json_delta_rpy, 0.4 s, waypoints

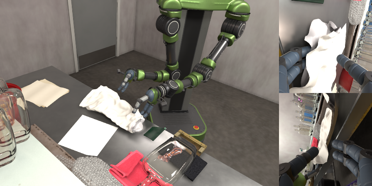R 386 -516 804, 90 -42 -13, -26 -26 -93, 24, tips 0 -21 146, 12 20 147, -12 20 146. L 618 -455 803, 52 -69 -50, 30 -40 87, 42, tips 0 29 145, 12 -30 147, -12 -30 147. Camera 1350 -570 1403, -83 13 -55, 11 99 7

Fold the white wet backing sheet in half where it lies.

{"right": {"position": {"x": 20.6, "y": 11.7, "z": -7.9}, "rotation": {"roll": 2.4, "pitch": -3.4, "yaw": -0.1}, "grip": 0.13, "thumb": {"thumb_x": 0.0, "thumb_y": 3.1, "thumb_z": -1.0}, "index": {"index_x": 0.0, "index_y": -2.0, "index_z": 0.0}, "middle": {"middle_x": 0.0, "middle_y": -2.0, "middle_z": 0.0}}, "left": {"position": {"x": -0.1, "y": 1.8, "z": -0.8}, "thumb": {"thumb_x": 0.0, "thumb_y": 0.1, "thumb_z": 0.0}, "index": {"index_x": 0.0, "index_y": -0.4, "index_z": -0.1}, "middle": {"middle_x": 0.0, "middle_y": 1.4, "middle_z": -0.2}}}
